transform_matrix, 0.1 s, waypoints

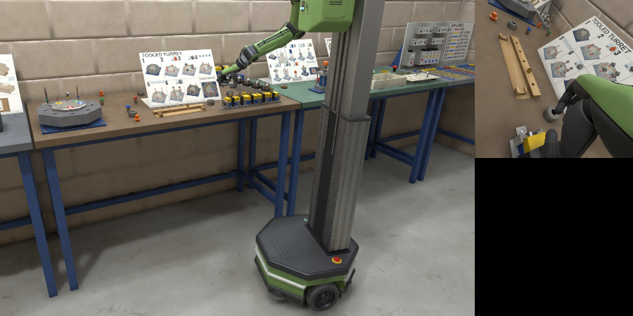R 339 -435 972, 5 -10 -99, 87 -49 9, 16, tips 17 25 107, 17 69 108, 7 43 74, -10 40 66. Base. Camera 814 1520 1472, -24 -88 -41, -97 26 3
matrix: 0.493 0.869 0.047 0.339 0.868 -0.487 -0.096 -0.435 -0.060 0.089 -0.994 0.972; gripper: 0.016; thumb: 0.017 0.025 0.107; index: 0.017 0.069 0.108; middle: 0.007 0.043 0.074; ring: -0.010 0.040 0.066
base: 0.000 0.000 0.000

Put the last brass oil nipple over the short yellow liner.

matrix: 0.492 0.869 0.045 0.338 0.868 -0.487 -0.096 -0.433 -0.061 0.087 -0.994 0.973; gripper: 0.017; index: 0.018 0.069 0.108; ring: -0.010 0.040 0.065
base: 0.050 0.002 0.085
